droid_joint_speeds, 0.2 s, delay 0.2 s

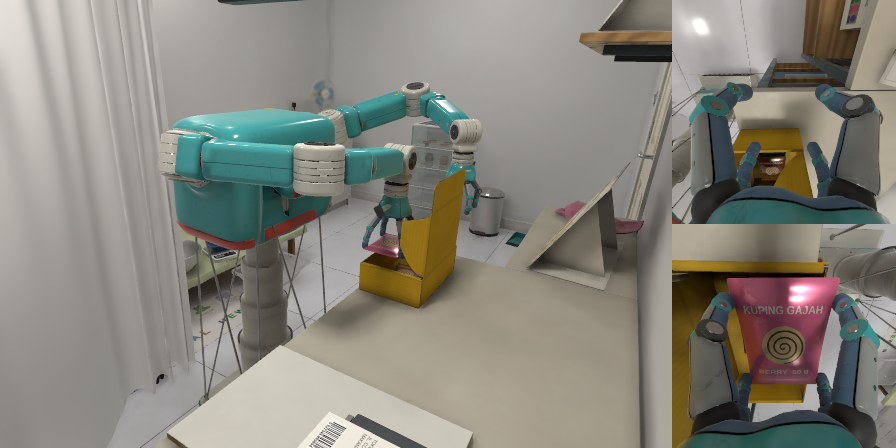R joints 95 14 -78 86 -87 85 134, 382 64 912, -1 0 -100, -72 69 1, 126, tips 0 -70 123, 69 0 124, 0 69 123, -69 0 123. L joints 97 80 -97 106 -77 74 87, 454 356 950, 2 0 -100, 71 71 2, 89, tips 0 51 123, 51 0 123, 0 -51 123, -51 0 123. Torso joints 404. Base. Camera 803 -856 1327, -51 79 -34, 84 55 2

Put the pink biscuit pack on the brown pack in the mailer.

[0.00, -0.03, 0.00, -0.09, 0.00, 0.00, -0.05, 0.11, 0.000, 0.000, 0.000, 0.005, 0.000, -0.002, 0.000, 0.000, 0.000, 0.000, 0.000, 0.000, 0.00, 0.00, 0.00, 0.00, 0.00, 0.00, 0.00, 0.29, 0.000, 0.000, 0.000, 0.000, 0.000, 0.000, 0.000, 0.000, 0.000, 0.000, 0.000, 0.000, 0.000, 0.000, 0.000, 0.00]
